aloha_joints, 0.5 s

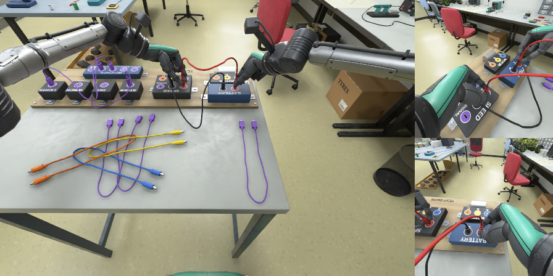R joints 102 44 -100 93 58 -42 91, 660 -92 75, 15 52 -84, 97 -25 2, 0, tips 14 37 124, 16 58 126, 6 45 63, -10 43 56, -22 42 51. L joints 98 23 -98 41 138 -57 -16, 683 82 64, -31 -47 -83, -86 51 3, 0, tips 15 -37 125, 16 -57 126, 7 -45 63, -10 -43 56, -22 -42 51. Torso joints 199. Base. Head 0 40. Camera 160 0 401, 64 0 -77, 0 -100 0
[1.714, 0.402, -1.710, 0.716, 2.406, -0.990, -0.287, 0.00, 0.015, -0.037, 0.125, 0.016, -0.057, 0.126, 0.007, -0.045, 0.063, -0.010, -0.043, 0.056, -0.022, -0.042, 0.051, 1.784, 0.769, -1.738, 1.625, 1.015, -0.727, 1.595, 0.00, 0.014, 0.037, 0.124, 0.016, 0.058, 0.126, 0.006, 0.045, 0.063, -0.010, 0.043, 0.056, -0.022, 0.042, 0.051, 0.199, 0.000, 0.000, 0.000, 0.000, 0.697]

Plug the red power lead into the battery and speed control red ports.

[1.698, 0.386, -1.703, 0.686, 2.407, -0.995, -0.303, 0.00, 0.017, -0.057, 0.118, 0.020, -0.038, 0.118, 0.007, -0.044, 0.063, -0.010, -0.043, 0.056, -0.022, -0.042, 0.050, 1.770, 0.760, -1.741, 1.609, 1.008, -0.717, 1.596, 0.00, 0.016, 0.056, 0.117, 0.019, 0.039, 0.119, 0.006, 0.045, 0.063, -0.011, 0.043, 0.056, -0.022, 0.042, 0.051, 0.199, 0.000, 0.000, 0.000, 0.003, 0.695]
